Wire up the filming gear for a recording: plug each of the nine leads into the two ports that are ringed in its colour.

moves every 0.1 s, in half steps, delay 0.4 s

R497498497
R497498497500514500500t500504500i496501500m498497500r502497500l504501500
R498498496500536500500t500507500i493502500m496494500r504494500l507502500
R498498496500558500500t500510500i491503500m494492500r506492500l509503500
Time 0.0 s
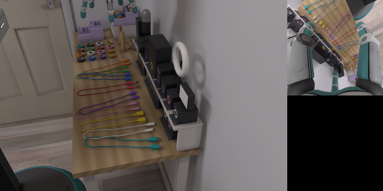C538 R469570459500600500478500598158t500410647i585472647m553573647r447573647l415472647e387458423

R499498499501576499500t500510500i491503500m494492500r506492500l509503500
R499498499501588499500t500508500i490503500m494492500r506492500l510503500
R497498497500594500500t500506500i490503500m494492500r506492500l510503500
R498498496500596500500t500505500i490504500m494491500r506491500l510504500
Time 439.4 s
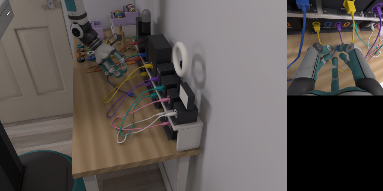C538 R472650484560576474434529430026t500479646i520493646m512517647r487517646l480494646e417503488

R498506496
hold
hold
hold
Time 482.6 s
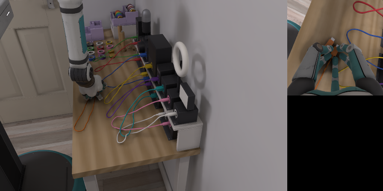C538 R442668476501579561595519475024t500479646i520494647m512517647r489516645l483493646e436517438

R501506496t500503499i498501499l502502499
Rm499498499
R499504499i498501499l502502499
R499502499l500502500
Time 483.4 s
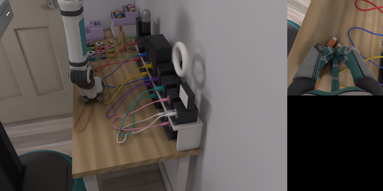C538 R442670475501579562595519475010t500485644i511496643m508510643r495510642l490494643e437519437

hold
R499500499506500500500t500501500
R499500499511500499500
R500498497514500499500i498501499r499498500l501503500
R498498496514500499500t500502499m498498499
R499496499510500501500i498501499r500498500l502503499
R499492499i498501499
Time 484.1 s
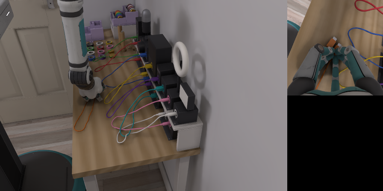C538 R442670475501576564595520475010t500485644i511496644m508510643r494510643l490494643e437520435

R499490499m498498499
R499486499
R499482499
R497478500
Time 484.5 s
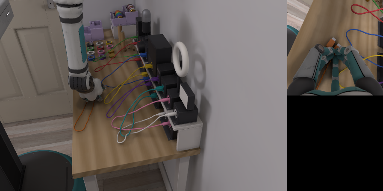C538 R442669475501572569595522477010t500486644i510496643m508510643r494511644l489495644e437522432

R497474500
R500474500
hold
hold
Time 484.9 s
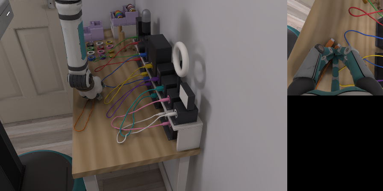C538 R441665475501572570595522477010t500486644i510496643m507510644r494511644l489495644e436519432

R499498499
hold
hold
hold
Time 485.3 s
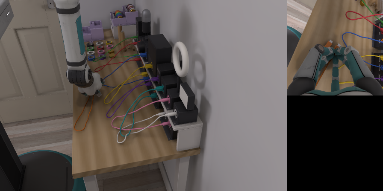C538 R442662475501572570595522477010t500486644i510496643m507510644r494511644l489495644e435516432

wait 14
R504486493501512499500
R509474484501522499500
R512468478500528500500
R513466477500532500500
R516466477501534499500
R517468475501534499500
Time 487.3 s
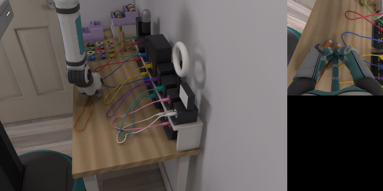C538 R443660474505572570593521471010t500486644i510496643m507510644r494511644l489495644e434513430

R518472474501534499500
R520476472501534499500i498501499r501497498
R524480470501534499500
R527486470501532499500
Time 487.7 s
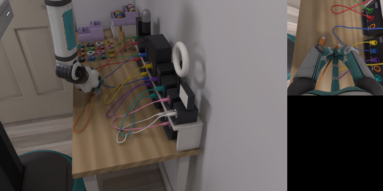C538 R446654470520571567585521452010t500486644i510496643m507510644r493511644l489495644e432508428

R527490470501532499500t500499501i502500501m501501501r499500501l499501501
R530494473501534499500
R531496477500534500500
R534498483499534499500t500503499i497501499m498497498r502496498l504502498
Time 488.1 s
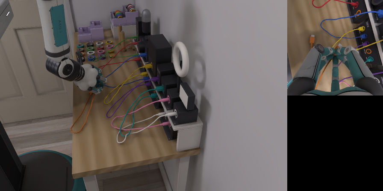C538 R452648462539570559568522430010t500486644i510496643m507510644r493511644l489495644e429502425

R538502488500534497500i497501498r502496497
R539506495501534499500
R540506504501534499500t500499501i502500501m501501501r499499500l499501500
R540506509501534499500r499500500l498501500
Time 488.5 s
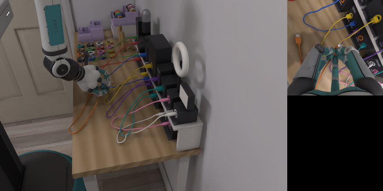C538 R459648457551570550551522417013t500485645i511496644m508511645r492512645l488496645e429502425

R539508511500534500500t500499500
R537510512499532499500t500502498i497501498m498497497r502496497l503502497
R539510514500522497500m497497498r502496498l504502498
R539510514501514499500t500502499m498497498
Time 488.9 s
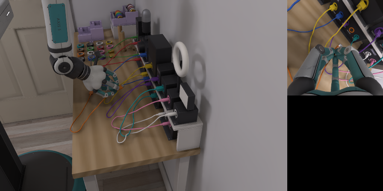C538 R470649456564569533525522406012t500485645i511496644m508510644r492512645l489495645e431504436

R538510515t500498501i501500501m501501501r499499500l499501500
R536512517i502500501l499501500
R536512517
R535512518t500503499i496502498m498497498r502496498l504502498
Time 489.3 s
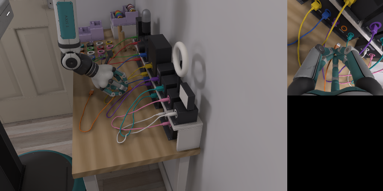C538 R479651458570568520506522403010t500486644i510496643m507510644r493512644l489495644e433507446

R536512517
R536510514
R532508507m498497499r502496498l504502498
R526504504
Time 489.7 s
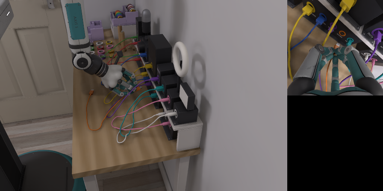C538 R487655462570569519504523403013t500485645i512496644m508511644r492512645l488495644e434511450

R514500502
Rt500502499m498497498
hold
hold
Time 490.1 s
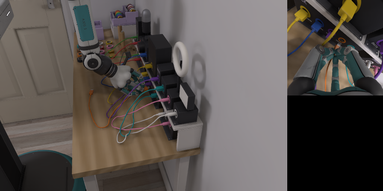C538 R495657465570569519504522403010t500487644i509497643m507510644r493511644l489495644e435514451

hold
R499500499487500496500
R499502499474500496500
R496502502470502494500
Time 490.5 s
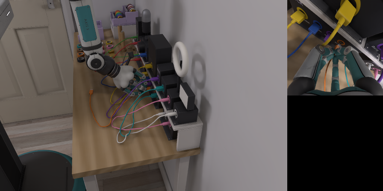C538 R496657465570569519504522403009t500487644i509497643m507509644r493511644l490495644e435514451

R497502500473502494500
R497500500484500497500
R499498499
hold
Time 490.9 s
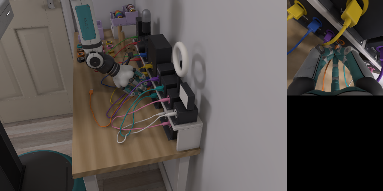C538 R496658465572568508504507400009t500487644i509497643m506509644r493511644l490495644e434514457

hold
hold
R503500497511498502500
R505500494524498506500
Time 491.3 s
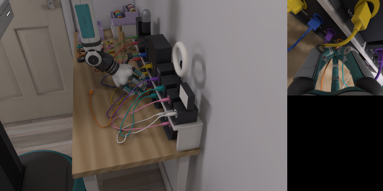C538 R496658465573568503504500400009t500487644i509497643m506509644r493511644l490495644e434515459

R507502490529498507500
R505500491527498506500
R501500496517498502500
hold
R500498500501500501500
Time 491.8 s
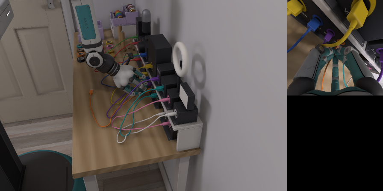C538 R497658465571569512505512401009t500487644i509497643m506509644r493511644l490495644e435515453

hold
hold
hold
R500492497500490500500
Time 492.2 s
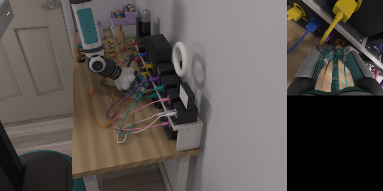C538 R497659464570569520506522403009t500487644i509497643m506509644r493511644l490495644e436516450

R500490494500480500500
R501494496
R501498499501496499500
R503500500
